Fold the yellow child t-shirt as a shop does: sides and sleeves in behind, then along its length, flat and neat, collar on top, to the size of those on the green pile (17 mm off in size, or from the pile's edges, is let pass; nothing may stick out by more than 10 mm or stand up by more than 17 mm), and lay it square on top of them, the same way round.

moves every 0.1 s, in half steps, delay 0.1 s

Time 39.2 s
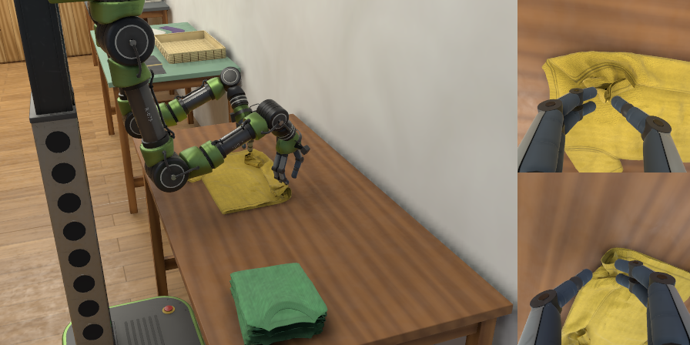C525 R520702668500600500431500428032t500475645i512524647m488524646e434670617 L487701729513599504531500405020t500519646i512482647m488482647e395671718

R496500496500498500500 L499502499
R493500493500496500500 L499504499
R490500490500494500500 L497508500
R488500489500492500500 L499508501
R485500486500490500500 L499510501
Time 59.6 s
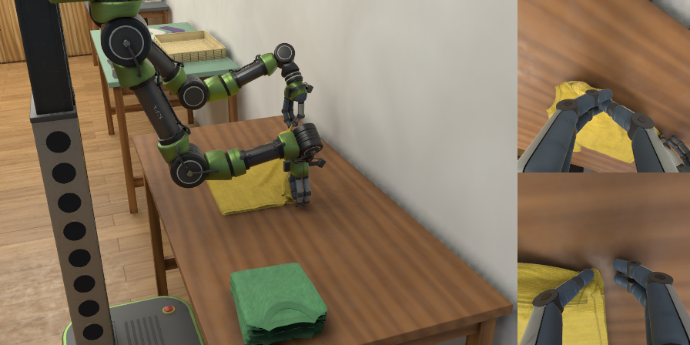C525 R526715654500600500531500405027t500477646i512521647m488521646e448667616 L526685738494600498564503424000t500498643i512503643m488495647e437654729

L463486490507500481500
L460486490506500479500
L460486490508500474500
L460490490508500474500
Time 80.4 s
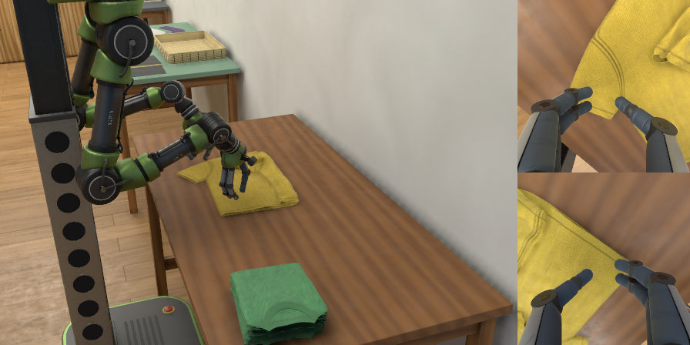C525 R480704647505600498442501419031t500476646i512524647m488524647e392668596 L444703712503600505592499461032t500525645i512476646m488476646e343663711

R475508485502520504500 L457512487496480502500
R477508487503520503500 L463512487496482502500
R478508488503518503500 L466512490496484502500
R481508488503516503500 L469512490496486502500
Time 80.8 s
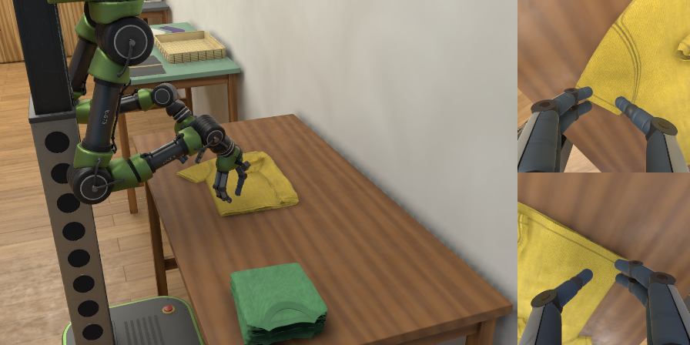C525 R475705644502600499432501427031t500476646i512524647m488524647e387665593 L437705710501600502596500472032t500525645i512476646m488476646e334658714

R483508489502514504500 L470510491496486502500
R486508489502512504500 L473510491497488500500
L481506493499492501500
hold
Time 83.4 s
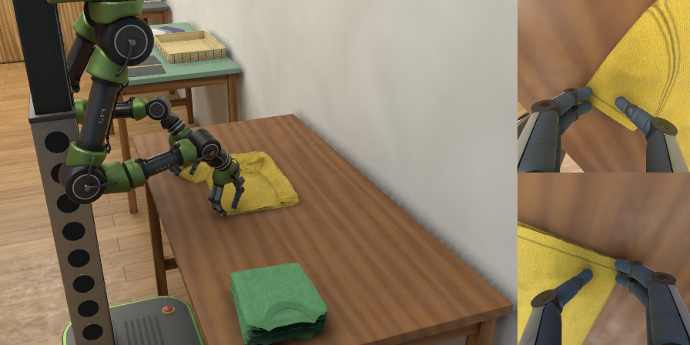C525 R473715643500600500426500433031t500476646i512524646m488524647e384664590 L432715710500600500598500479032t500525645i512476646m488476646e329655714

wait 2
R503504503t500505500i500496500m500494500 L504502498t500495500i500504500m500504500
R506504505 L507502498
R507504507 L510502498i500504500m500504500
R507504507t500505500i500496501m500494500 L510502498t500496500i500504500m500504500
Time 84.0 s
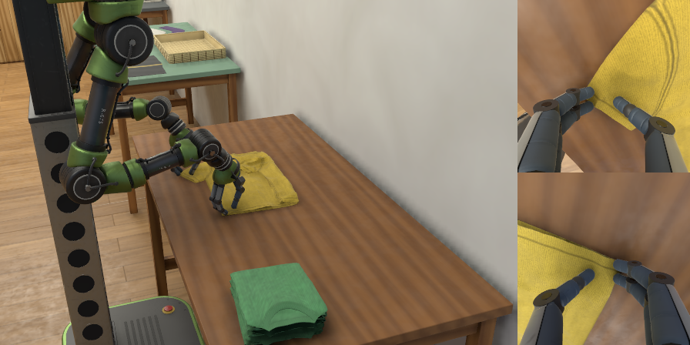C525 R473715644500600500426500433024t500479645i512521646m488520647e385664591 L433715710500600500598500479026t500522645i512479646m488479646e329655714

R506504505t500504501i500496501m500494500 L510502498t500496500i500504500m500504500
R506504505t500504501m500494500 L510502498t500496500i500504500m500504500
R506504505t500505500i500495500m500494500 L510502498t500496500i500504500m500504500
R506506505t500506500i500495500m500494500 L510502498t500497500i500504500m500504500
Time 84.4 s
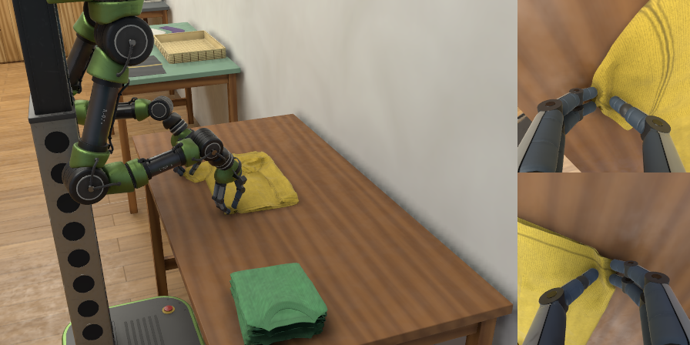C525 R474715645500600500426500433014t500485646i512517647m488514647e386665591 L434715710500600500598500479016t500516645i512483646m488483646e331656714

R506506505t500506500i500495500m500494500 Lt500497501i500504500m500504500
R504504504t500505500i500496500m500494499 L507502498t500497501i500504500m500504500
Rt500505500i500496500m500494499 Lt500497501i500504500m500505500
Rt500505500i500496501m500494500 Lt500496500i500504500
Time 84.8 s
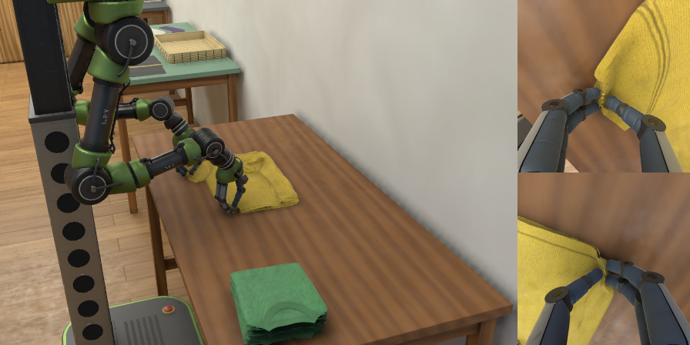C525 R475715646500600500426500433002t500491646i512512646m488508647e387665592 L435715709500600500598500479006t500511645i512488646m488488646e332657715

Rt500505500i500496501m500494500 Lt500496500i500504500m500505500
R500506500t500500499i500495500m500493499 Lt500496500i500504500m500505500
Ri500493499m500497498 Lt500496500i500504500m500505500
Ri500493499 Lt500496500i500505500m500505500
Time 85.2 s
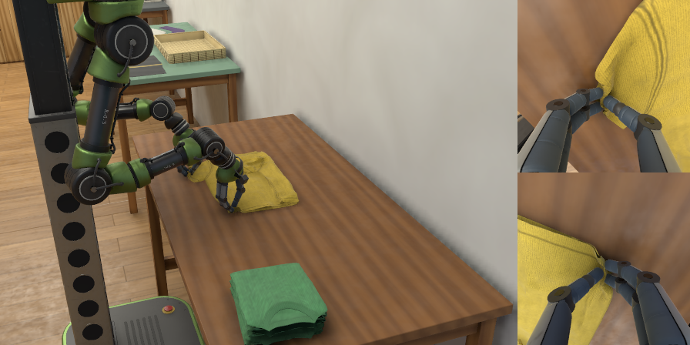C525 R475715646500600500426500433000t500490646i512508647m488506648e388665592 L436715709500600500598500479000t500508645i512491647m488492647e332657715

Ri500493499 Lt500501500i500505500m500506500
Ri500499499m500497499 Li500506500m500507499
Rt500508497i500495498m500492497 Li500506500m500507499
Rt500514494i500491496m500488495 Li500504499m500504498
Rt500517492i500488494m500485493 Lt500492497i500505497m500507496
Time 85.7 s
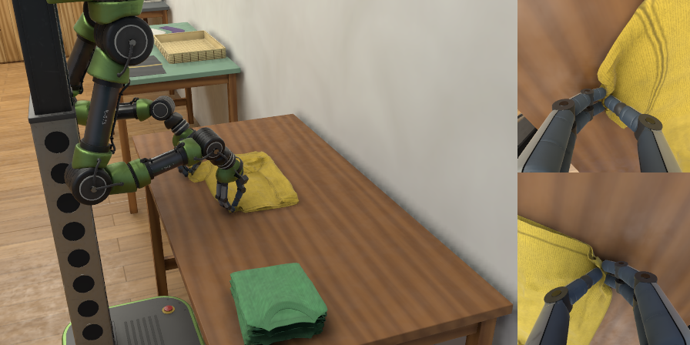C525 R475715646500600500426500433000t500490646i512506647m488506647e388665592 L435715709500600500598500479000t500510646i512495648m488496648e332657715

Lt500486494i500509495m500511494
Lt500482491i500513493m500515492
Lm500514493
Lt500483492
L500502500
R500500500 L500498500499500501500
R501498499500500503500 L501496501
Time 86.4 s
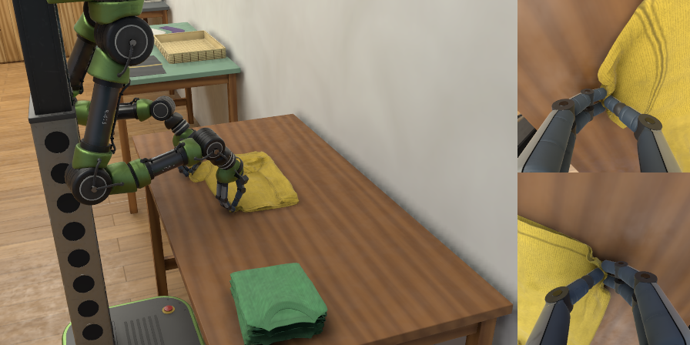C525 R475715646500600500426500433000t500491645i512505646m488505647e388665592 L436715709500600500598500479000t500509645i512496647m488496647e332657715

R501494499502500504500 L501492501497500503500i500512494
R503492500 L503488500497500503500
R501490501502500504500 L503484500497500503500
R501490501502500504500 L504484501497500503500
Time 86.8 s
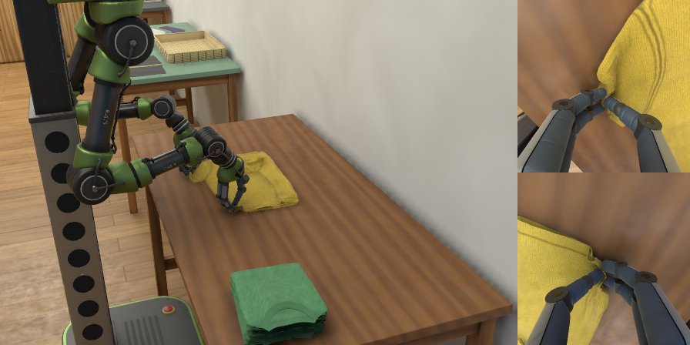C525 R476714646498600500426499433000t500492645i512505646m488504647e388666593 L436714709499600499598501479000t500508645i512495647m488496647e333658714

R503488500502500507500 L504482501496500504500
R504490501 L504482501496500504500
R507490501502500507500 L506478503495500506500
R504490501502500507500 L510476504495500506500
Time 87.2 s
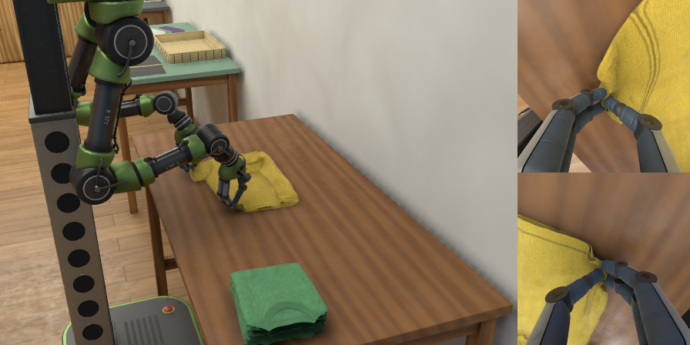C525 R476713646495600501426497433000t500492645i512505646m488504647e389667594 L436711709497600497598503479000t500508645i512495647m488496647e335659712

R506490500502500510500 L514474505496500507500
R507490501502500510500 L517472505495500509500
R510490501500500511500 L524468506495500509500
R510490501500498511500 L530466509493500510500
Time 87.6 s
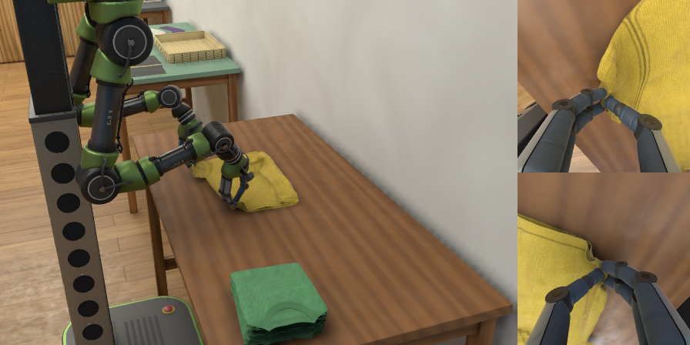C525 R477711646489599502426494433000t500492645i512505646m488504647e393668597 L439706710492599493598507479000t500508645i512495647m488496647e342662710

R511490502499498513500 L536464512492500512500
R511492502500498514500 L540464513492500512500
R511492502500500514500 L540464513493500513500
R511492502500500514500 L543464513493500513500
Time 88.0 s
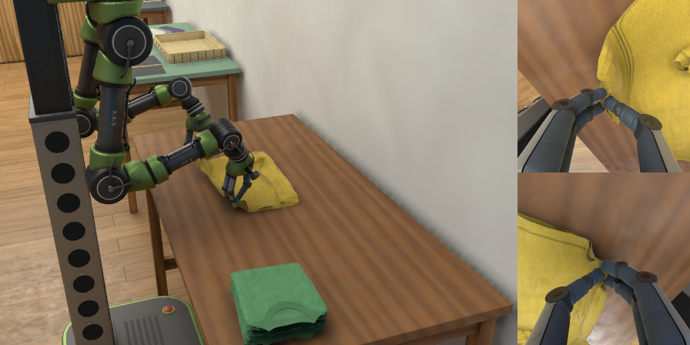C525 R479710647483599502427489432000t500492645i512505646m488504647e397669600 L444701712487599489597511479000t500508645i512495647m488496647e351666709

R513492504500498514500 L541466514493498513500
R513492504500498514500 L541468514490498513500
R514494502501498517500 L543468513490498513500
R514494502501500517500 L544468514492500514500
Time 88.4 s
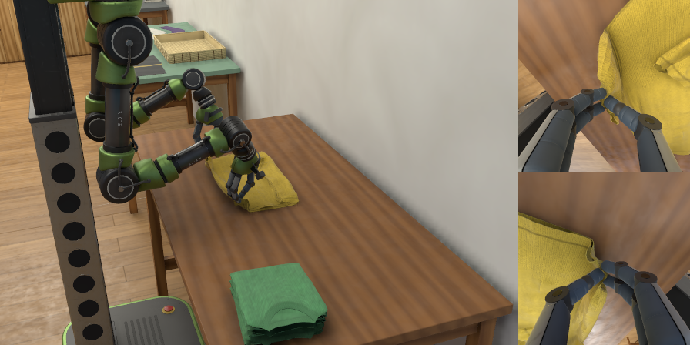C525 R481708647474597502429482431000t500492645i512505646m488504647e405671604 L452695714479596484596518479000t500508645i512495647m488496647e369671711

R516494504501500517500 L546468513492500514500
R516494504501502517500 L546470516492498514500
R514496502499502516500 L544474514492498512500
R514496502500500514500 L544480514492498512500
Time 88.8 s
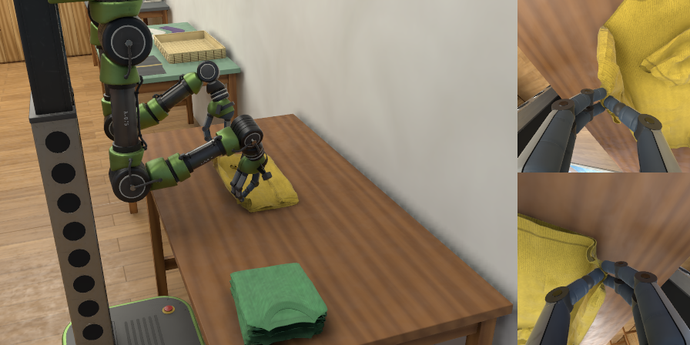C525 R483708648466594502431476432000t500492645i512505646m488504647e410672606 L459691716472594480595524478000t500508645i512495647m488496647e380672713

R514496502500500514500 L541488514492498512500
R514498502500500514500 L540496513493498513500
R513500504499500513500 L539504512495498511500
R511502502499500513500 L537510510495498511500
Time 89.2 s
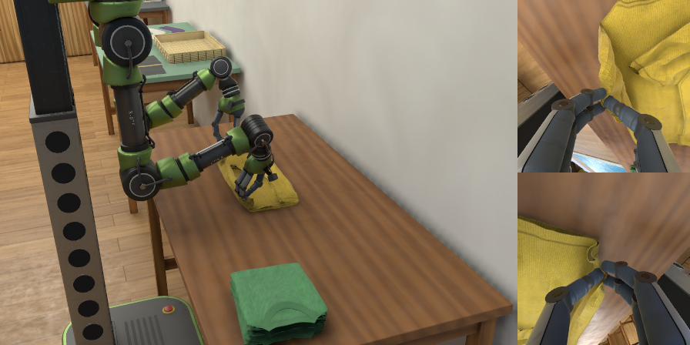C525 R485707648458591502433471432000t500492645i512505646m488504647e417672608 L465689719466591476593529478000t500508645i512495647m488496647e392672716

R511502502499498513500 L534516510493498510500
R511504502499498513500 L534520510493498510500
R511504502499498510500 L531522510495498509500
R509506503499500510500 L531524510496498507500
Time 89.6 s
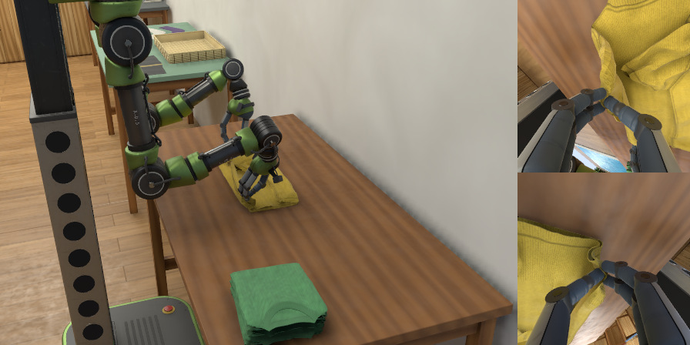C525 R488708649451587501436465432000t500492645i512505646m488504647e423672611 L472692720460587472591535478000t500508645i512495647m488496647e402670719

R509504503499500510500 L530526509497498509500
R509504503499500510500 L530524509496498507500
R509504503500498508500 L529524510496498507500
R509504503499498507500 L529522510497498506500
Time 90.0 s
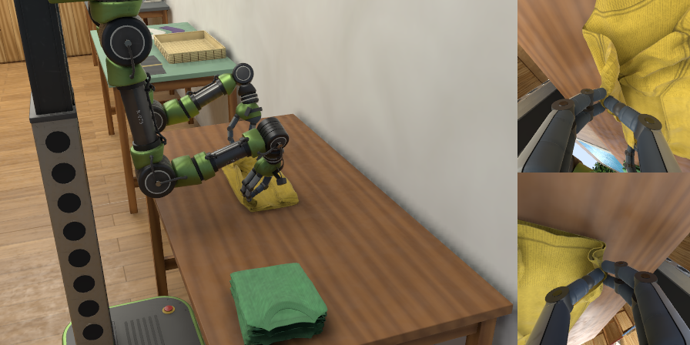C525 R489709650447585501438461432000t500492645i512505646m488504647e426672612 L476696722456585470590539478000t500508645i512495647m488496647e406669720

R507506501499498507500 L527522509497500506500
R507504501500500506500 L526522508497500506500
R506504500500500506500 L526522508
R506504500500500506500 L523522508497498503500
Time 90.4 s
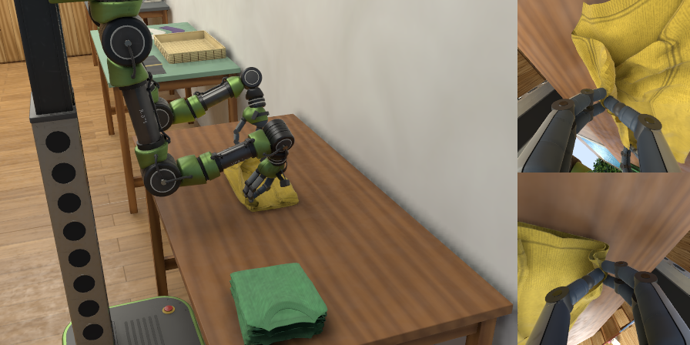C525 R491710650443582500440459431000t500492645i512505646m488504647e430671613 L482700724453582468588542477000t500508645i512495647m488496647e412667722

R504504501 L523522508497498503500
R504504501499498504500 L521522506497498503500
R504504501499498504500 L521520506499500504500
R504504501 L520520505499500504500
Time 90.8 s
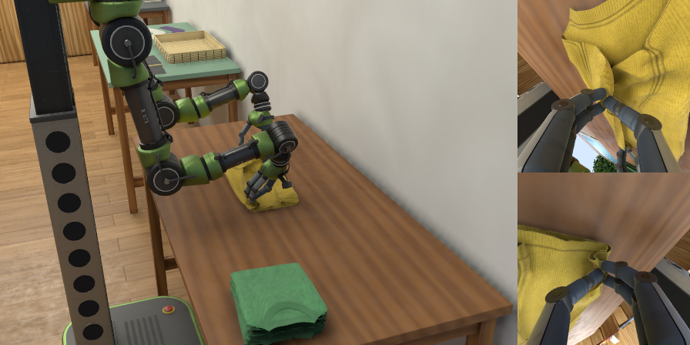C525 R492710650441581500442457431000t500492645i512505646m488504647e432671613 L485704725452581466587543478000t500508645i512495647m488496647e415666723

R503506500502500504500 L520520505
R503504500500500503500 L517518505499498501500
R503504500500500503500 L514518505499498501500
R503502500 L514516505
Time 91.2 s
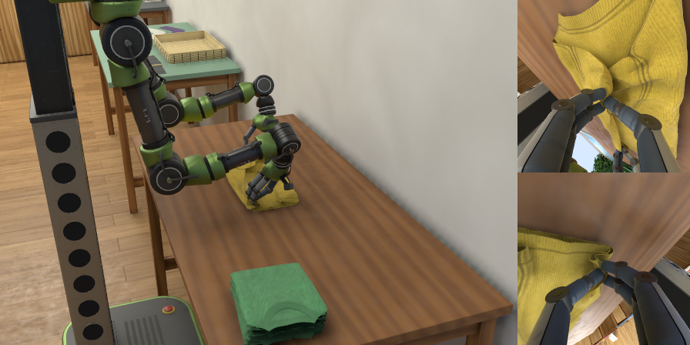C525 R492711650439579499443456431000t500492645i512505646m488504647e434671614 L488707726450579465587545478000t500508645i512495647m488496647e418665724

R501502501500500503500 L514516505499500501500
R501502501 L511514502
hold
L503504500
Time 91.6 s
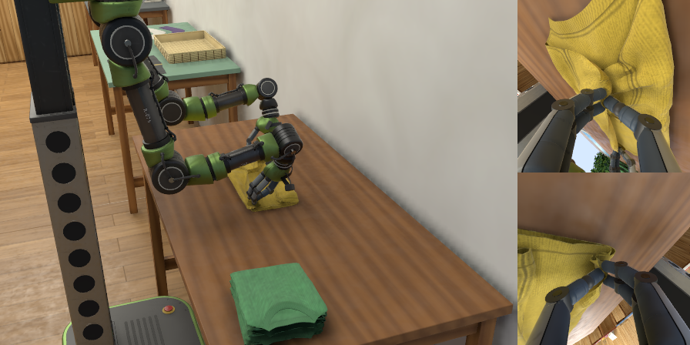C525 R493712650438579499443455431000t500492645i512505646m488504647e435670614 L491710726449579465586545477000t500508645i512495647m488496647e421663725

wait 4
R499500499
hold
hold
R494498497t500514493i500489495m500488494 Lt500485492i500512494
R491498495t500506496i500497497m500496496 Lt500493496i500504497m500505497
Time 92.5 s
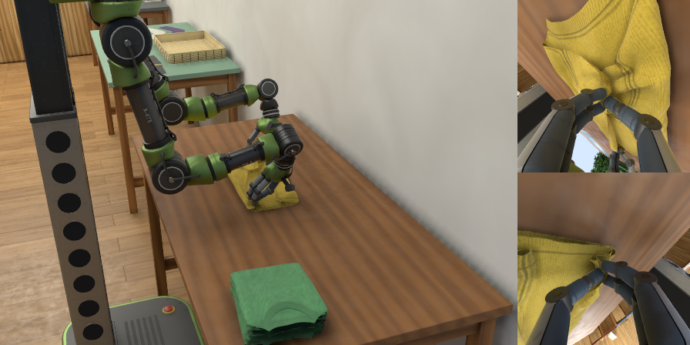C525 R493712650438578499443455431000t500492645i512505646m488504647e435670614 L491710726449579465586545477000t500508645i512495647m488496647e421663725

R491498495500500494500t500495499i500507499m500508499 L499498499501500496500t500505499i500492499m500492499
R494498497501500490500t500488501i500513500m500514500 L499496499505500491500t500511501i500486500m500485500
R497498500501500484500t500487502i500514501m500515501 L499496499507500487500t500513501i500485500m500484500
R497498500501500482500i500510501 L499496499509500484500i500490501
